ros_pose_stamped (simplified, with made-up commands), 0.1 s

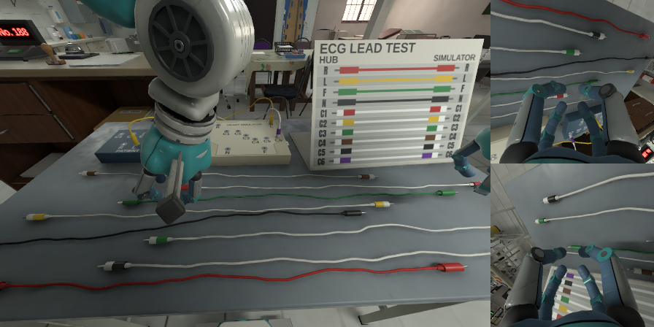R 336 -430 947, 10 -43 -90, 85 51 -15, 29, tips 0 -21 123, 22 0 123, 0 21 123, -21 0 123. L 340 111 946, 10 42 -90, -81 57 17, 29, tips 0 22 123, 21 0 123, 0 -21 124, -21 0 123. Base. Head -2 41. Camera 160 -4 1150, 75 -3 -66, -4 -100 0
right_pose: {position: {x: 0.3356, y: -0.4298, z: 0.9472}, orientation: {x: 0.463, y: 0.857, z: -0.169, w: 0.151}}
right_gripper: {position: 0.0289}
right_thumb: {thumb_x: 0.0000, thumb_y: -0.0210, thumb_z: 0.1230}
right_index: {index_x: 0.0217, index_y: 0.0000, index_z: 0.1232}
right_middle: {middle_x: 0.0000, middle_y: 0.0213, middle_z: 0.1231}
right_ring: {ring_x: -0.0214, ring_y: 0.0000, ring_z: 0.1233}
left_pose: {position: {x: 0.3398, y: 0.1111, z: 0.9460}, orientation: {x: -0.434, y: 0.873, z: 0.171, w: 0.145}}
left_gripper: {position: 0.0294}
left_thumb: {thumb_x: 0.0000, thumb_y: 0.0216, thumb_z: 0.1231}
left_index: {index_x: 0.0215, index_y: 0.0000, index_z: 0.1227}
left_middle: {middle_x: 0.0000, middle_y: -0.0212, middle_z: 0.1235}
left_ring: {ring_x: -0.0213, ring_y: 0.0000, ring_z: 0.1233}
base: {forward: 0.0000, left: 0.0000, turn_left: 0.000}
head: {pan: -0.042, tilt: 0.722}

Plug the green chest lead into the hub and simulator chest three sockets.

right_pose: {position: {x: 0.3184, y: -0.4653, z: 0.9248}, orientation: {x: 0.373, y: 0.883, z: -0.245, w: 0.143}}
right_gripper: {position: 0.0292}
right_thumb: {thumb_x: 0.0000, thumb_y: -0.0211, thumb_z: 0.1230}
right_index: {index_x: 0.0221, index_y: 0.0000, index_z: 0.1233}
right_middle: {middle_x: 0.0000, middle_y: 0.0211, middle_z: 0.1233}
right_ring: {ring_x: -0.0221, ring_y: 0.0000, ring_z: 0.1234}
left_pose: {position: {x: 0.3190, y: 0.1032, z: 0.9238}, orientation: {x: -0.357, y: 0.891, z: 0.244, w: 0.138}}
left_gripper: {position: 0.0295}
left_thumb: {thumb_x: 0.0000, thumb_y: 0.0224, thumb_z: 0.1233}
left_middle: {middle_x: 0.0000, middle_y: -0.0217, middle_z: 0.1228}
left_ring: {ring_x: -0.0209, ring_y: 0.0000, ring_z: 0.1233}
head: {pan: -0.040, tilt: 0.721}
